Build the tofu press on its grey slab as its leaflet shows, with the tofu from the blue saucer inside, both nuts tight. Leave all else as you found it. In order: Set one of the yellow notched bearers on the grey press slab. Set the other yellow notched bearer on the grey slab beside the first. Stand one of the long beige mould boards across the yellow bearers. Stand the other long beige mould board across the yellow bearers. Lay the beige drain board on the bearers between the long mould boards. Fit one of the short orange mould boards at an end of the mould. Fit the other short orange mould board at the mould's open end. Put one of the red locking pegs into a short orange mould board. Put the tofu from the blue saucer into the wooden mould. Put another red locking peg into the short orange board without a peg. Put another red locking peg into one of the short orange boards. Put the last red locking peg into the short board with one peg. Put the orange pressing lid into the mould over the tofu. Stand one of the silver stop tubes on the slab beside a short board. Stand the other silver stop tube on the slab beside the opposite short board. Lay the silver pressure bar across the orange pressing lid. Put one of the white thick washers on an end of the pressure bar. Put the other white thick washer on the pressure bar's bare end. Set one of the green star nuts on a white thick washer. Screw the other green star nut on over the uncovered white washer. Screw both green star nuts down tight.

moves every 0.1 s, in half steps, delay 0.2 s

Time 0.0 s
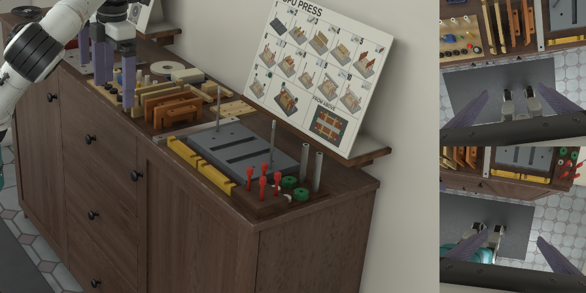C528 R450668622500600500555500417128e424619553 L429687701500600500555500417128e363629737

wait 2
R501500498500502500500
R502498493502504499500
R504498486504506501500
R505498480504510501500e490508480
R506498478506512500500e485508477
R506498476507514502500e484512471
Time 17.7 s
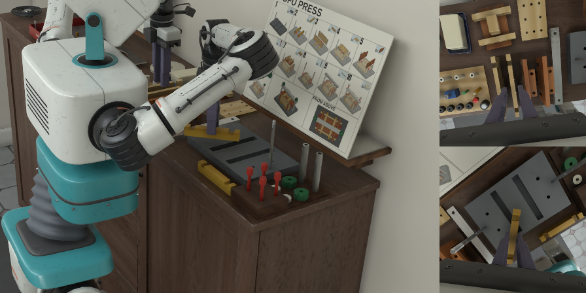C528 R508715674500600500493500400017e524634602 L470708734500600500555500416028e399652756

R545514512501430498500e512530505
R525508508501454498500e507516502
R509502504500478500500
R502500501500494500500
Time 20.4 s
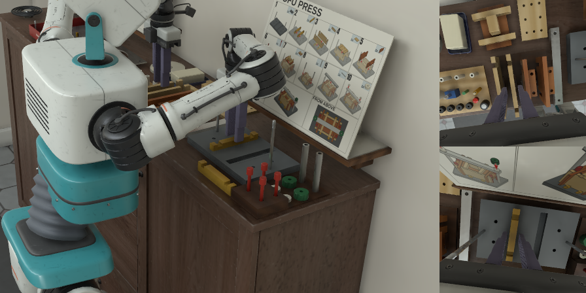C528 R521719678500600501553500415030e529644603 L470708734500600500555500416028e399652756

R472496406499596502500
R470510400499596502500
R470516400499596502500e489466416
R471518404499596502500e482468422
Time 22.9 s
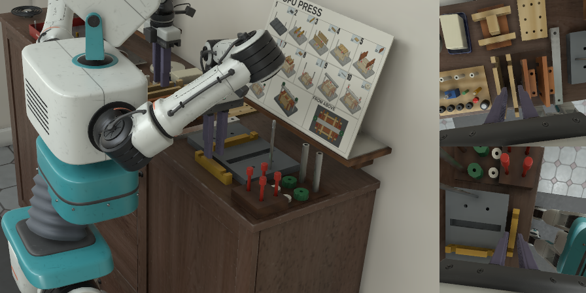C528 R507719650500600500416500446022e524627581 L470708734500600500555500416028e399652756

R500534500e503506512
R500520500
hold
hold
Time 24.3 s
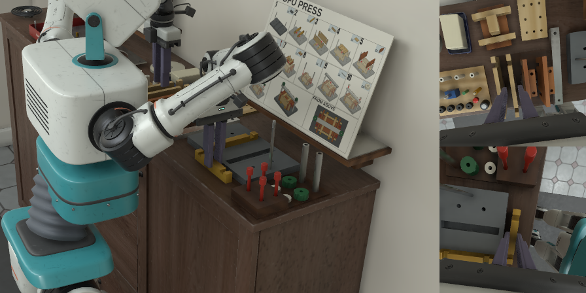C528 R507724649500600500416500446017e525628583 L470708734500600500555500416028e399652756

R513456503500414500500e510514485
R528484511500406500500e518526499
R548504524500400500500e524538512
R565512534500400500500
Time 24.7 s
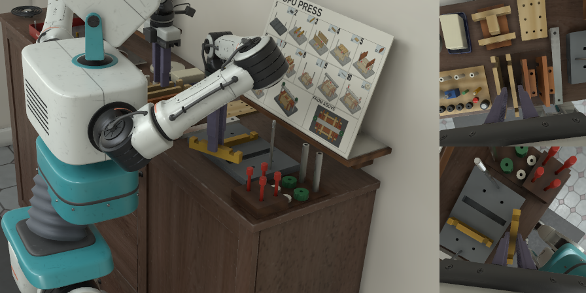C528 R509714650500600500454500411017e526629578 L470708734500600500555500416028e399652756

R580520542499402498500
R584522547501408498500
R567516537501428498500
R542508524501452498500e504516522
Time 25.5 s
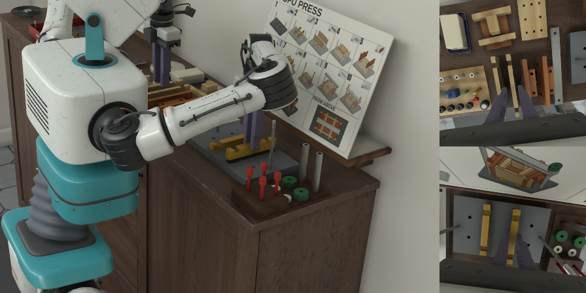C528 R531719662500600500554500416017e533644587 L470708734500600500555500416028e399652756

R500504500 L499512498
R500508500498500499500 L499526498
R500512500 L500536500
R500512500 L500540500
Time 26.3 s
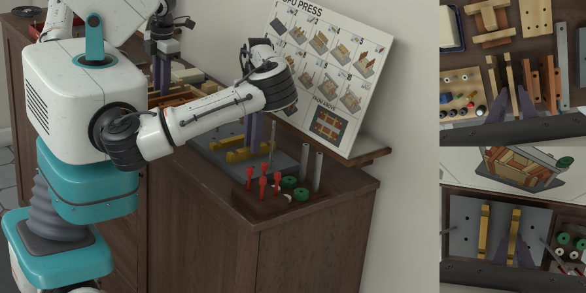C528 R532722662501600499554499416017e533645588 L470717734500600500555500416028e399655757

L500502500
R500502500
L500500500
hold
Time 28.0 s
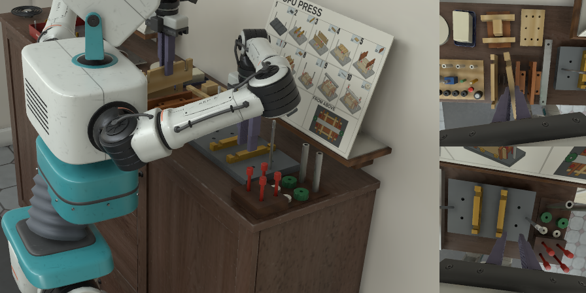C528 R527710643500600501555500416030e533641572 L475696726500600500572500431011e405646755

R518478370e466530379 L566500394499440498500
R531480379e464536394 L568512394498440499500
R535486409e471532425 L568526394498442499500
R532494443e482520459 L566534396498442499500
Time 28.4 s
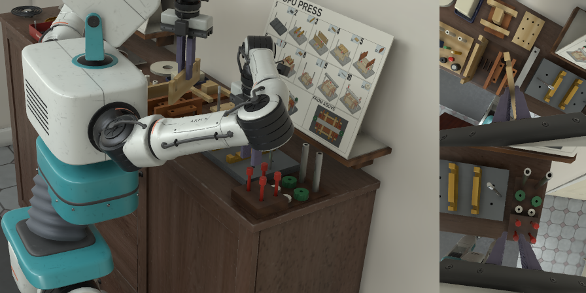C528 R529704616500600501554501416030e527644544 L489692704499600501595501469011e424632745

R520498474 L566540401499442498500
R508498492 L566544401499442496500e579486420
R501500498 L564548401499442496500e574494415
L560546409499442496500e567500419
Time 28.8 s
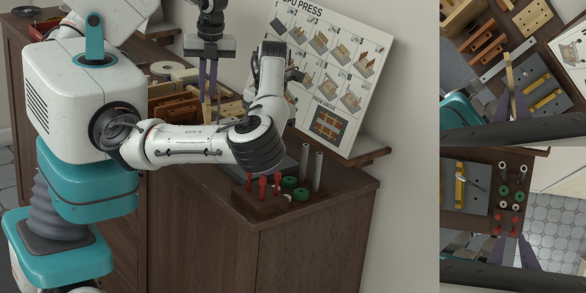C528 R534703605500600500555500416030e522649532 L503699681499600501599501512011e444625730

L545536431498450499500e549504437
L528524459498462499500
L514512484499480498500
L505504496499494498500
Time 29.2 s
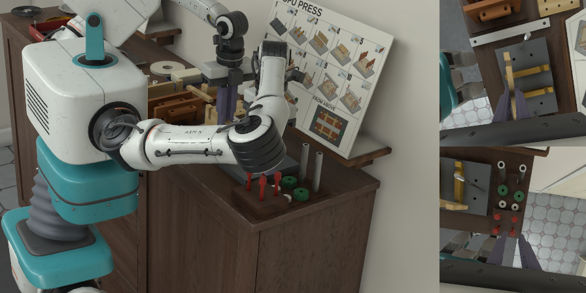C528 R534703605500600500554500416030e522649532 L515707664499600500587501550011e458624712

hold
hold
L501504502
L501510504499500498500
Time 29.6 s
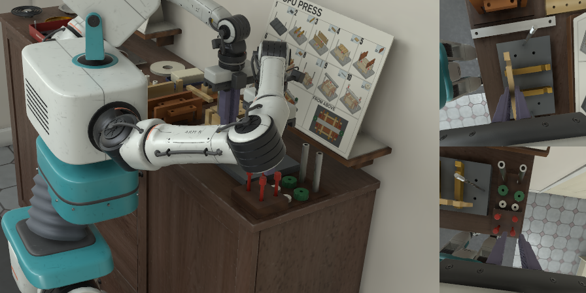C528 R534703605500600500555500416030e522649532 L516708663500600500584500555011e460624710

L501512504
L501510502
L500510500
L499510498
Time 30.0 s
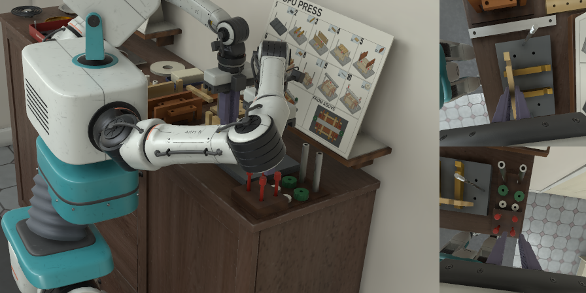C528 R534703605500600500554500416030e522649532 L516710663501600500584500555011e460625711

L499510498
L500508500500500500516
hold
L500502500
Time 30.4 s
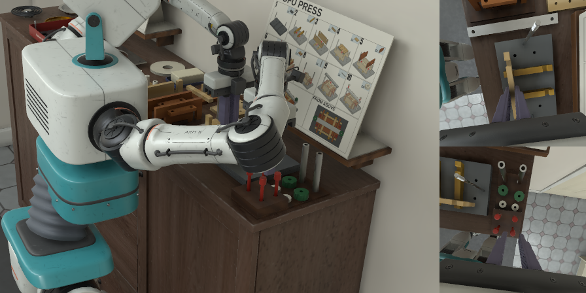C528 R534703605500600500554500416030e522649532 L516713663501600500584500554011e460626711

hold
hold
hold
L500494500
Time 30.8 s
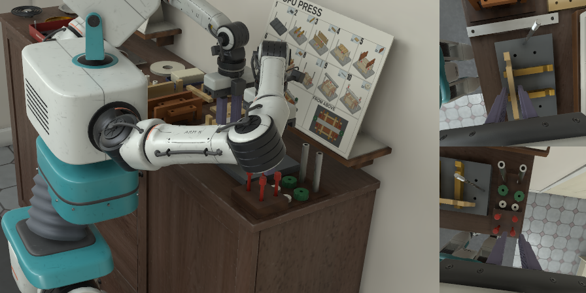C528 R534703605500600500554500416030e522649532 L516713663500600500584500554027e461626711

L500466500
L496438507500494500500
L473440539500470500500
L453460576500446500500e430464547
L440482598498440501500e417468559
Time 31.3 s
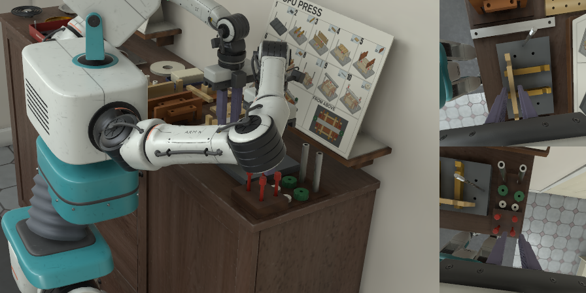C528 R534703605500600500554500416030e522649532 L515706664501600500583500556027e458624711

L435496603499444502500
L435502601501448502500
L435506601501448502500e416508565
L433508602501450502500e419530575
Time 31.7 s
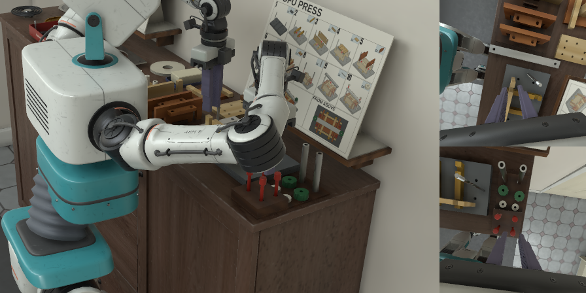C528 R534703605500600500554500416030e522649532 L503701683501600499553500584027e441617723

L434512604501450502500e420548578
L435512603501450502500e419562575
L435514603502450501500e419574568
L435514603503450503500e419582560
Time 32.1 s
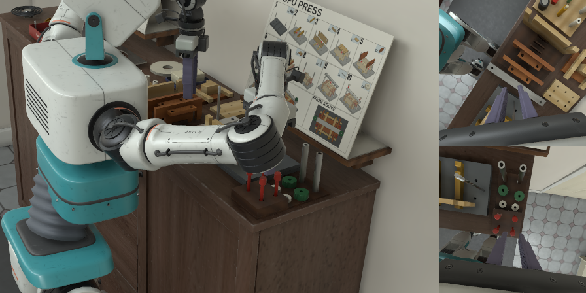C528 R534703605500600500554500416030e522649532 L489702705501600499518501598027e422623739

L436514605501448504500e419576544
L437516603501446502500e423572530
L442514595502446501500e429570522
L455510571503454503500
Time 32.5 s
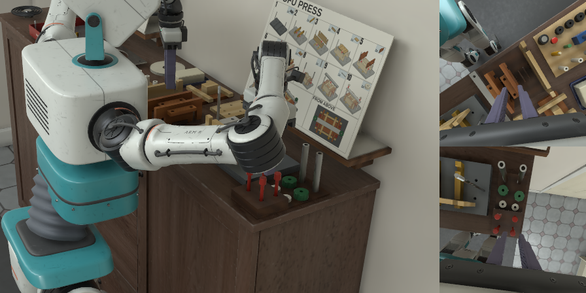C528 R534703605500600500554500416030e522649532 L475705727501600498479502598027e403640752

L473508545503464503500
L488504522502480501500
hold
hold
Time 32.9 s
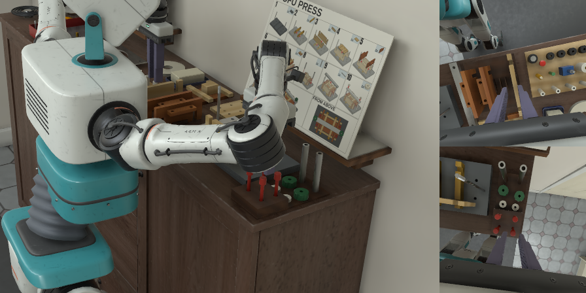C528 R534703605500600500554500416030e522649532 L465708742501600499447501585027e391651755

hold
L500512500
L498524501
L498534501
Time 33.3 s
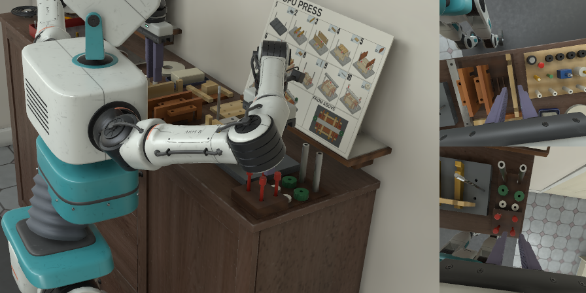C528 R534703605500600500554500416030e522649532 L464708743500600499445501584027e391652755

L500540500
L502536499502500499500
L500528500e503518503
L499516498
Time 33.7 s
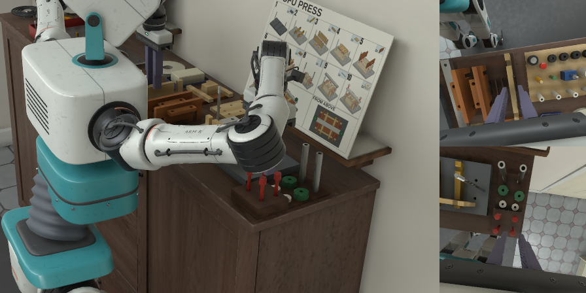C528 R534703605500600500554500416030e522649532 L464715743500600499445501584027e390655756

L500506500
hold
L500500500500500500473
hold
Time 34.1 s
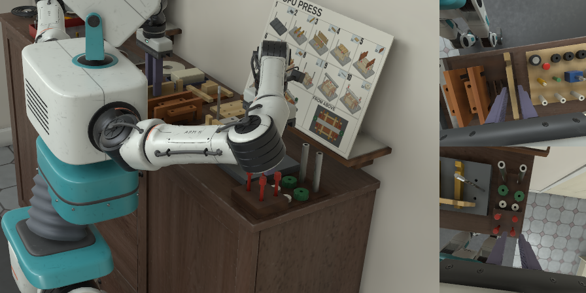C528 R534703605500600500554500416030e522649532 L464719743500600500445500584027e390657756

hold
hold
hold
hold
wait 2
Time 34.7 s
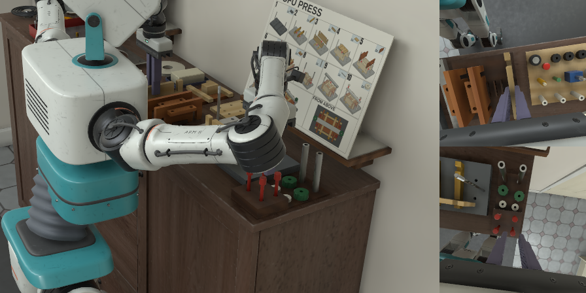C528 R534703605500600500554500416030e522649532 L464719743500600500445500584011e390657756

L500478500
L503454497
L522428481
L541414461
L560414446e572422482
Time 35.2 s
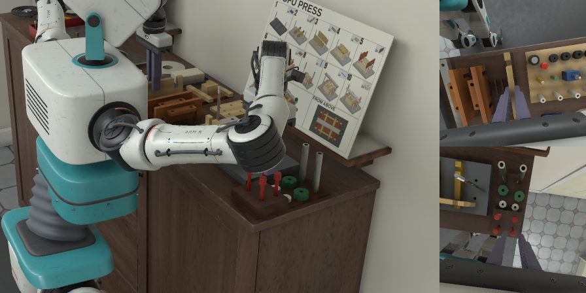C528 R534703605500600500554500416030e522649532 L464714742501600500445500584011e391656756

L571426434e582420473
L578436428500490500500e586428466
L581442425499478498500e588436459
L585448424499466498500e587440449
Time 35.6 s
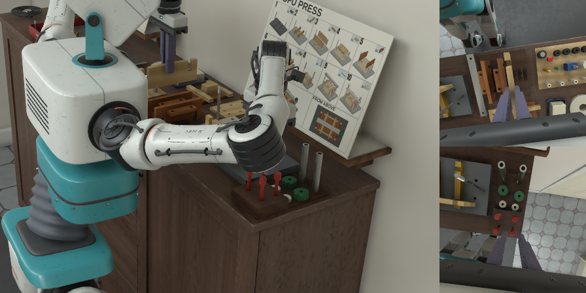C528 R534703605500600500554500416030e522649532 L476696732500600501445499584011e405640752

L586456422499456498500e587446440
L588464419499448498500e587454432
L589470419499442498500e585460426
L589480419499436498500e585470418
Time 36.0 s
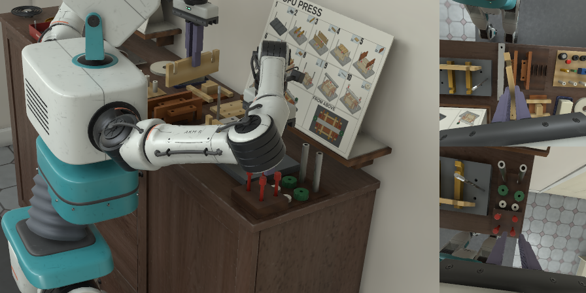C528 R534703605500600500554500416030e522649532 L495685715500600501426499568011e425627741

L591490418499430498500
L591506418499424498500
L588522421499420498500
L579548428501422498500
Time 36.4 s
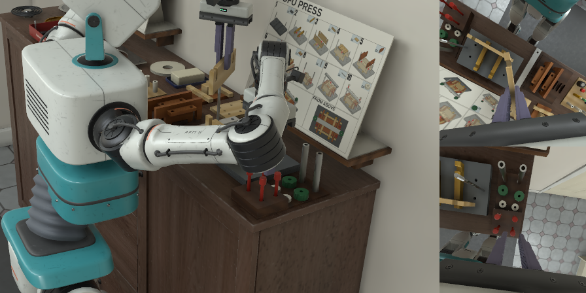C528 R534703605500600500554500416030e522649532 L514680697499600500403499526011e445620723

L570572437501426498500
L552594454499438498500
L534604474499452498500
L518586489499470498500
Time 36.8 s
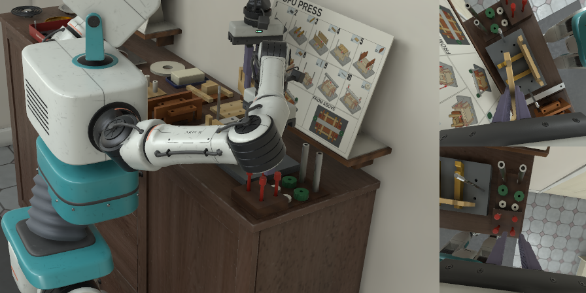C528 R534703605500600500554500416030e522649532 L532689681499600501405500469011e462624705

L506558498500486500500
L501528502
L499510502500498500500
hold
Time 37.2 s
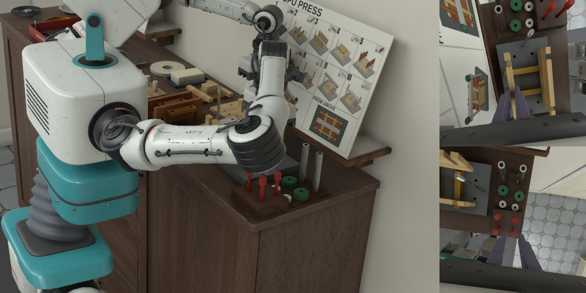C528 R534703605500600500555500416030e522649532 L537707677500600500416500446011e467630703

L500498500
hold
hold
L500504500
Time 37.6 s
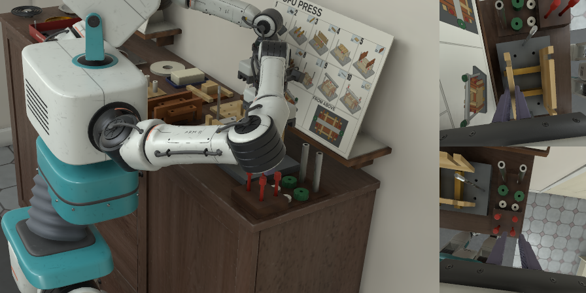C528 R534703605500600500554500416030e522649532 L537709677500600500416500445011e468631703

L500508500
L500510500
L500510500
L500510500
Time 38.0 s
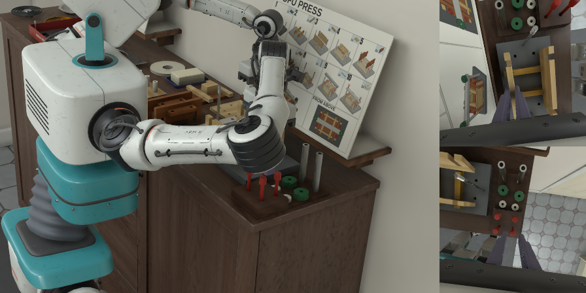C528 R534703605500600500554500416030e522649532 L537709677500600500416500445011e468631703

L500510500
L500510500
L498510501498500501516
hold
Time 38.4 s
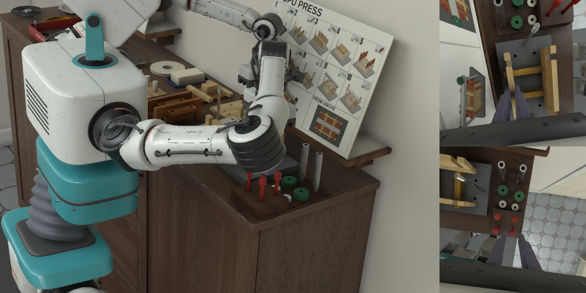C528 R534703605500600500554500416030e522649532 L537712677500600501416500445011e468632703

hold
hold
L500498500
L500486500
